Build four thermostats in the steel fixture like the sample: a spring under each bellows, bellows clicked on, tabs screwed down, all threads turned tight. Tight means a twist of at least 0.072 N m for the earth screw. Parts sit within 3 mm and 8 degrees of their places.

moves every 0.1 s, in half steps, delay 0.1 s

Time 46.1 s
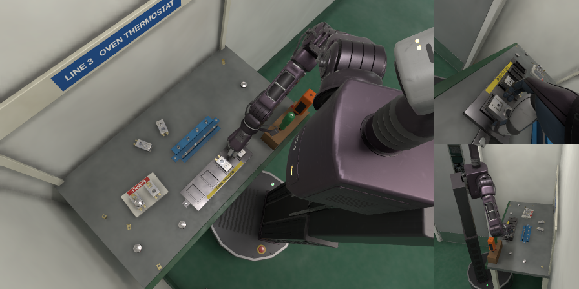C572 R536742324501600500432500427048t512509605i520570605m506570605r492534554l482532549e586656378

R500420500r500500501
R499420498
R499434498
R499458498
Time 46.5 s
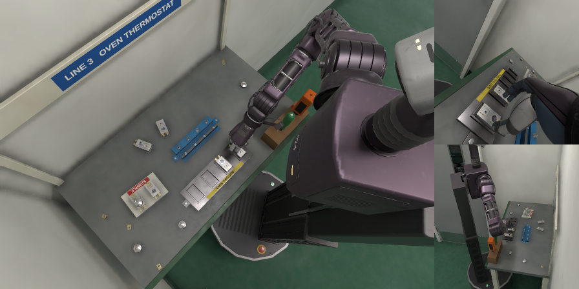C572 R536727324501600500432500427048t512509605i520570605m506570605r492534555l482532550e589649383

R499482498
hold
hold
B500501500
B503507500
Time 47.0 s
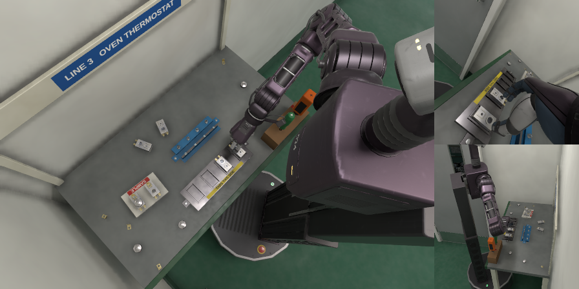C572 R536722324501600500432500427048t512509605i520570605m506570605r492534555l482532550e589646385

B510519500
B518533500
B524544501
B527551501
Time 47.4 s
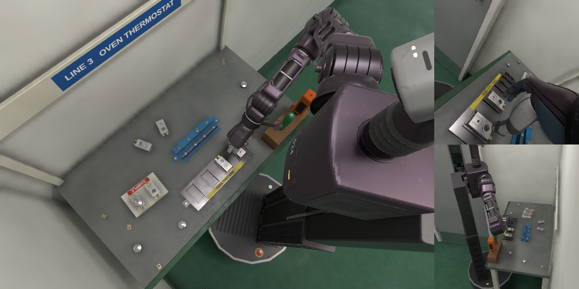C572 R533722321500600499432500427048t512509605i520570605m506570605r492534555l482532550e584647379

B528553501
B527551500
B524545500
B518535500
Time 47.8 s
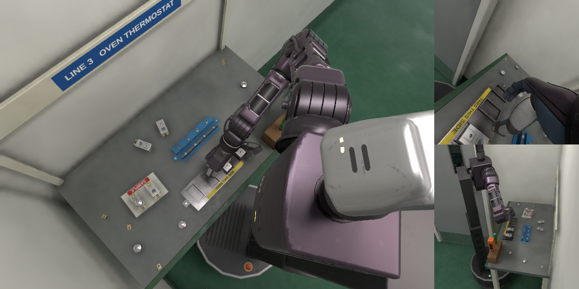C572 R514722299501600500432501427048t512509605i520570605m506570605r492534555l482532550e568646361

B511521501
hold
hold
hold
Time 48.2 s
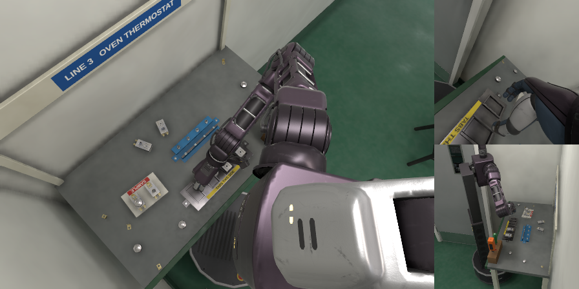C572 R506722290501600500432501427048t512509605i520570605m506570605r492534555l482532550e560646352

hold
hold
hold
hold
